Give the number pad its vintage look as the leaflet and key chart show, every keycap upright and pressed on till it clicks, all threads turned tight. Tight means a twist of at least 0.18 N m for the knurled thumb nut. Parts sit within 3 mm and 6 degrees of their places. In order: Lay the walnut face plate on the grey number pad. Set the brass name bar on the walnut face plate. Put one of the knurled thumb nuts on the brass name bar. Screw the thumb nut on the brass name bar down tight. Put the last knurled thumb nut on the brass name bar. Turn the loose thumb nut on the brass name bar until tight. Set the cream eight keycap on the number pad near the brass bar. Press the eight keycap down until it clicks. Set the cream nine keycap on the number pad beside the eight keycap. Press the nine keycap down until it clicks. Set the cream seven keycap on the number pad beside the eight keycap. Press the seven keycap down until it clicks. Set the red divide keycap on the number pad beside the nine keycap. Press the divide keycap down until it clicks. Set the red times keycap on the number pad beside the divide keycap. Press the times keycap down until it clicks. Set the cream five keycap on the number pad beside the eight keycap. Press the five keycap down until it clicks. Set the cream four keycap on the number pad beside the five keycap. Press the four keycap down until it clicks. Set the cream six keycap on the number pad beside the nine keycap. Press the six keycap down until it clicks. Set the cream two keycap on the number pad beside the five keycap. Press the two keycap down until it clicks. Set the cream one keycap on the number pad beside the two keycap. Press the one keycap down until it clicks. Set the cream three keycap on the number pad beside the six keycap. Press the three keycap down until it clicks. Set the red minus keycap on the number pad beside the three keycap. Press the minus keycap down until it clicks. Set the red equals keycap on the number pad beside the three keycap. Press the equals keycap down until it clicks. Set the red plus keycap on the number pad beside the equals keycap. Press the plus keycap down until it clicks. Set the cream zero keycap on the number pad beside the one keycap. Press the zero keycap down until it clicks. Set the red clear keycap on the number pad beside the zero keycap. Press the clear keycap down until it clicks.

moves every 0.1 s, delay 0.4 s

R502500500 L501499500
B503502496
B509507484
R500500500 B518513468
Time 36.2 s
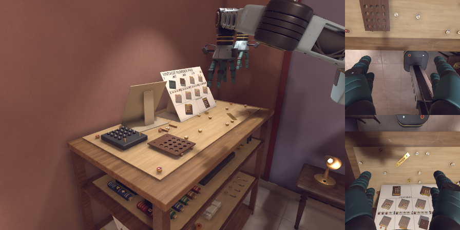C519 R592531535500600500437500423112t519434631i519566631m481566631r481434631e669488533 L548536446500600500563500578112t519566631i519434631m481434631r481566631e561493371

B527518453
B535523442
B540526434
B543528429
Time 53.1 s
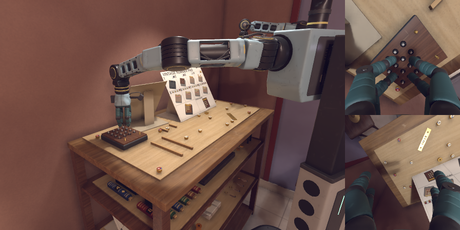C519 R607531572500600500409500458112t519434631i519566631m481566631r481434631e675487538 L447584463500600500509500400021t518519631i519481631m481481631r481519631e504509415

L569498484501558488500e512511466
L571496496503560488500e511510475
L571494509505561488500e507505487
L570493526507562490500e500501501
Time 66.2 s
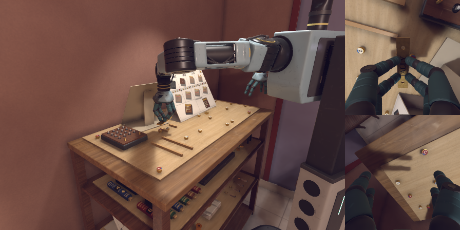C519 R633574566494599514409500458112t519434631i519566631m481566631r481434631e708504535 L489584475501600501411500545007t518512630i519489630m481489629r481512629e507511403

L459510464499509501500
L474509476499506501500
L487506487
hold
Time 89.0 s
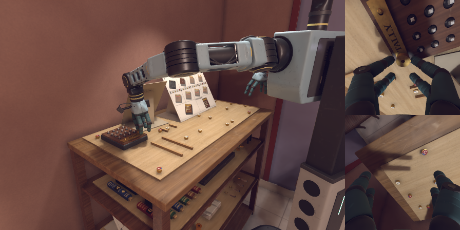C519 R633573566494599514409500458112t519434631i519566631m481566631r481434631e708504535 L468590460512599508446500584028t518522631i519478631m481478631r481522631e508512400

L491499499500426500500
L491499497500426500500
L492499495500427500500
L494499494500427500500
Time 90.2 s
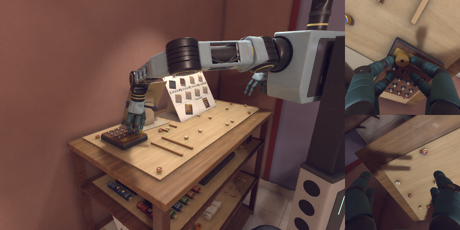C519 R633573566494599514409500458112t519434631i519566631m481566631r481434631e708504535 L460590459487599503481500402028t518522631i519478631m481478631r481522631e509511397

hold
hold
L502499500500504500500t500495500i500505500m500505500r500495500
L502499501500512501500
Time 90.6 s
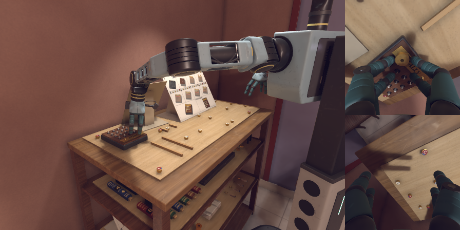C519 R633573566494599514409500458112t519434631i519566631m481566631r481434631e708504535 L460590457487599498520500402028t518522631i519478631m481478631r481522631e509511398

L502499504500531501500m500505500
L502499506500550500500t500499500i500501500m500501500r500499500
L503499508499564500500t500491497i500514495m500513495r500488495
L504499508500570500500t500483492i500527487m500524488r500476488
L506499508500572500500t500478489i500534481m500530482r500470483
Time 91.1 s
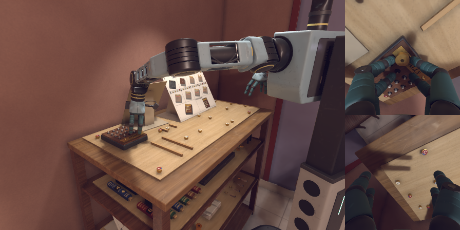C519 R633573566494599514409500458112t519434631i519566631m481566631r481434631e708504535 L460590457487599498516500401023t518519631i519480631m481481631r481519631e509511398

L508499507500573500500i500532483m500521488r500479488
L509498506500573500500t500480491i500532483r500482490
L510498504500573500500
L511498502500573500500i500533483
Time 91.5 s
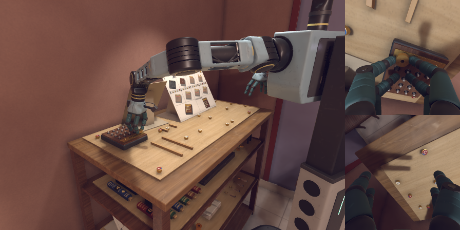C519 R633573566494599514409500458112t519434631i519566631m481566631r481434631e708504535 L460590459487599505464500407021t518518631i519481631m481487629r481513629e509511397

L512498500500573500500
L512498498501573500500t500481492i500532484r500483491
L511498496500573500500i500531484m500517491r500484491
L511498494500573500500m500516491
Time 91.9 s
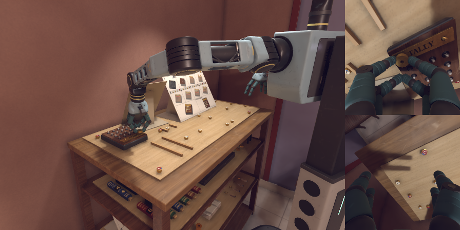C519 R633573566494599514409500458112t519434631i519566631m481566631r481434631e708504535 L463590462496599513404500472019t519517630i519482631m481495626r481505626e509510397

L509499492500573500500t499481492i500529485r500485491
L508499491500573500500t499482493i500528486m500515492r500486492
L506498490500573500500m500514493r500487493
L504498489500573500500t500483493i501527487m500513493
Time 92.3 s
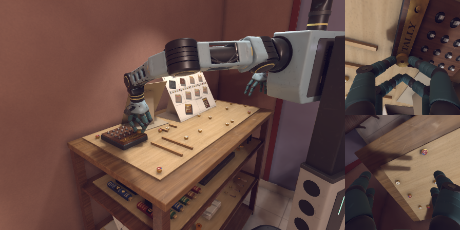C519 R633573566494599514409500458112t519434631i519566631m481566631r481434631e708504535 L466590461507599512414500551019t519517630i519482631m481495626r481505626e508511398

L502499489499573500500i501526488r500488494
L500499489499573500500t500484494i501526488m500512493
L498499490499573500500i501525489m500512494r500489494
L496498491499574500500i501525489m500511494
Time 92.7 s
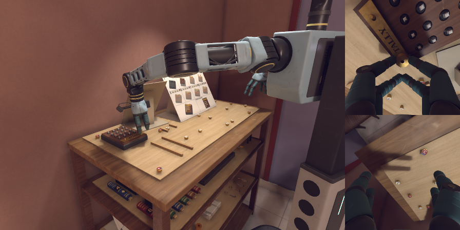C519 R633573566494599514409500458112t519434631i519566631m481566631r481434631e708504535 L468590459513599503479500598019t519517630i519482631m481495627r481505626e508513400

L494498492499574500500i501525489
L493499493499573500500i501525489r500490495
L492499495499573500500
L491499497499573500500t499486495i501524489m500510495
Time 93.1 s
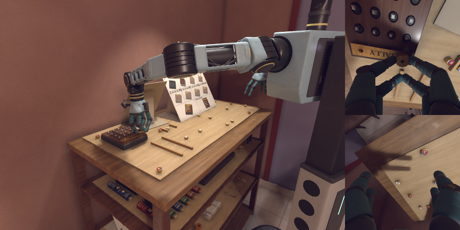C519 R633573566494599514409500458112t519434631i519566631m481566631r481434631e709504535 L468590456512599494549500587019t519518630i519482631m481495627r481506627e507514402

L491499499500572500500i501524489
L492499500500564500500i501524489r500491495
L494498501500553501500i501523490m500509495
L496498500499535501500i501523490
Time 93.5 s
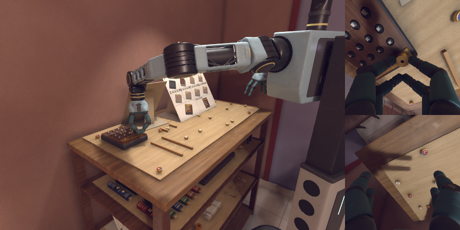C519 R633573566494599514409500458112t519434631i519566631m481566631r481434631e709504535 L465590454502599486599500513019t519517630i519482631m481495627r481506627e507514401

Li501523490
Lt500486495i501523490r500491496
Li501523490
Li501523490
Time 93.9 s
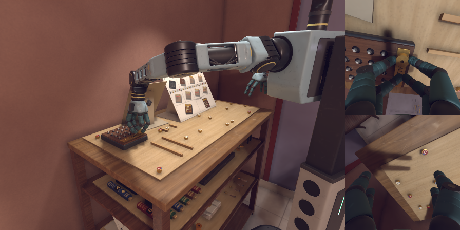C519 R633573566494599514409500458112t519434631i519566631m481566631r481434631e708504535 L462590455492599489582500443019t519517630i519482631m481494627r481506627e508513400

Li501523490m500509496
L500499498500503500500t500493498i501512496m500504498r500496498
L499499499500508500500t499500500i500501500m500500499r500500499
L499499499500510500500t500502500i500498500m500498500r500502500
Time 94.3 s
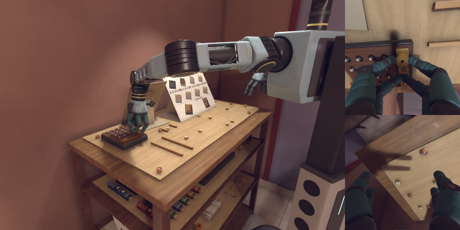C519 R633574566494599514409500458112t519434631i519566631m481566631r481434631e708504535 L462590455490599490572500430020t519517630i519482631m481494627r481506627e508512400

L499499499500509500500t500504500i500496500m500496500r500504500
L500499499500501500500
L502499498500491500500
L504499497500473501500t500499500i500500499m500494502r500507502
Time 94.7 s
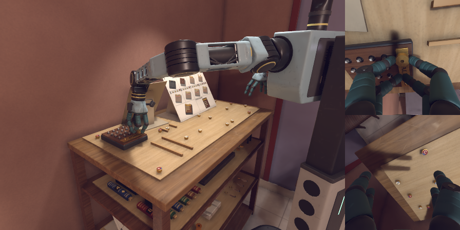C519 R633573566494599514409500458112t519434631i519566631m481566631r481434631e708504535 L461590455490599490568500427022t519519631i519480631m481493627r481507627e508512400

L507499496500454501500t500499500i500501500m500491503r500509503
L509499496500439501500t499500500m500490503r500509503
L511499496500431500500t500501500r500507502
L511499497500428500500m500495501r500505501
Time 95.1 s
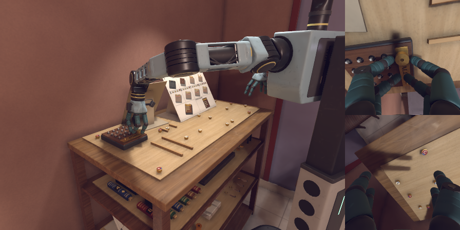C519 R633573566494599514409500458112t519434631i519566631m481566631r481434631e708504535 L461590454490599490569499427028t519522631i519477631m481490627r481510627e508512400

L512499500500427500500m500497501r500503501
L511499502500426501500
L511499504500426501500
L509499506500427501500r500501500
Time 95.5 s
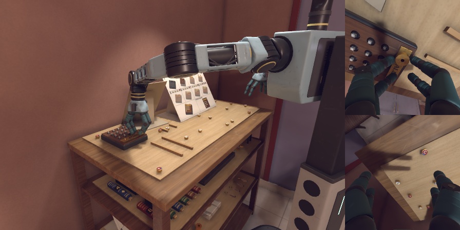C519 R633573566494599514409500458112t519434631i519566631m481566631r481434631e708504535 L464590453498599486599500485027t518522631i519478631m481481630r481519630e508513401

L507499507500427500500
L506499508500427500500
L504499509500426500500
L502499510500426500500
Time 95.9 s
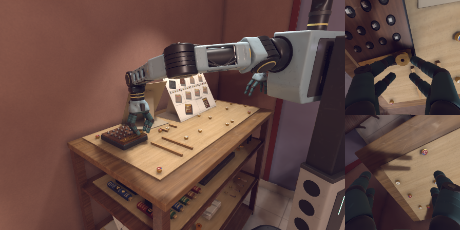C519 R633573566494599514409500458112t519434631i519566631m481566631r481434631e708504535 L467590454509599489577500563027t519522631i519478631m481479631r481522631e507514402

L500499510500426500500
L498499509500427501500
L496499508500427501500
L494499506501427501500
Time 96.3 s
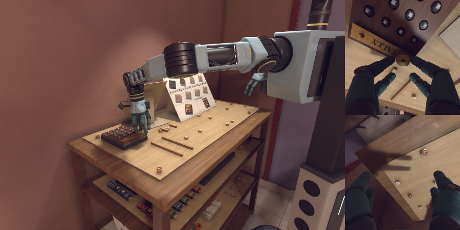C519 R633573566494599514409500458112t519434631i519566631m481566631r481434631e708504535 L469590457514599499506500600027t519522631i519478631m481478631r481522631e508513401

L493499505501426500500
L492499503501426500500
L491499501501426500500
L491499499500427500500
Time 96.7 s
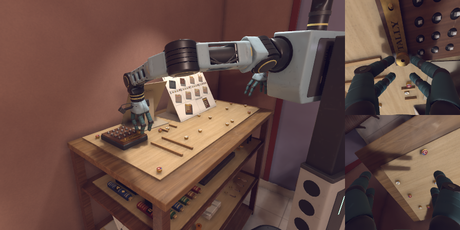C519 R633573566494599514409500458112t519434631i519566631m481566631r481434631e708504535 L468590461510599509430500572027t519522631i519478631m481478631r481522631e508512399

L491499497500427500500
L492499495500427500500
L493499493500426501500
L495499492500426501500
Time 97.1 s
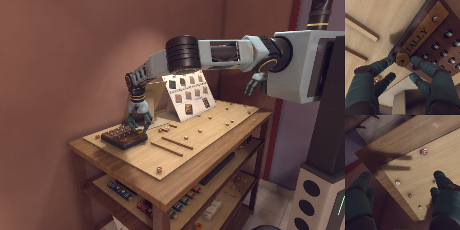C519 R633573566494599514409500458112t519434631i519566631m481566631r481434631e708504535 L464590462499599514400500496027t519522631i519478631m481478631r481522631e509510397

L497499491501426501500
L498499491501431501500
L500499491500440501500
L501498493500456500500
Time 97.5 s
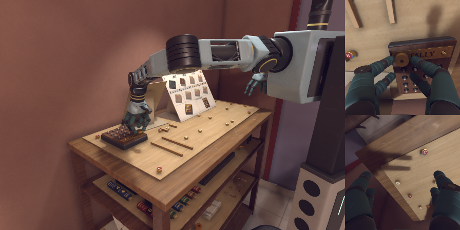C519 R633573566494599514409500458112t519434631i519566631m481566631r481434631e708504535 L461590460490599508435500424028t519522631i519478631m481478631r481522631e509509397

L501498496500474500500
L501499498
hold
hold
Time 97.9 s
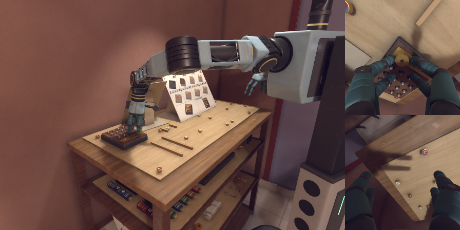C519 R633573566494599514409500458112t519434631i519566631m481566631r481434631e708504535 L460590457486599499504500400028t519522631i519478631m481478631r481522631e509510398

hold
L501499500500505500500t500496500i500506500m500505500r500496500
L501499501500512500500
L501499504500531500500t500496500m500505500r500496500
